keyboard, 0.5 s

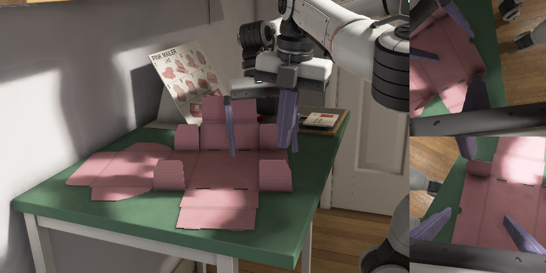R 117 355 901, 3 94 -33, -100 6 7, 128. L 141 292 782, -8 99 11, 89 12 -44, 0. Camera 1200, -2 33 94, 100 5 0

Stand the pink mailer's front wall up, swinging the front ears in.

R> f31 e1 l1 L> d42 f25 s11 i1 q18 l2
